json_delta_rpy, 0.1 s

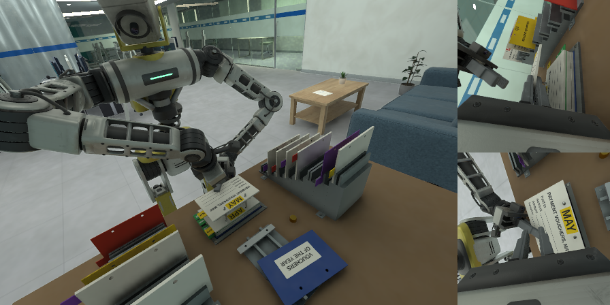R 360 14 148, -30 42 -85, 92 -10 -37, 19. L 338 10 78, 69 -72 0, 0 0 -100, 4. Base. Camera 795 -216 544, -71 45 -54, 59 80 -11

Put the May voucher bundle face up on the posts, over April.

{"left": {"grip": 0.00}}
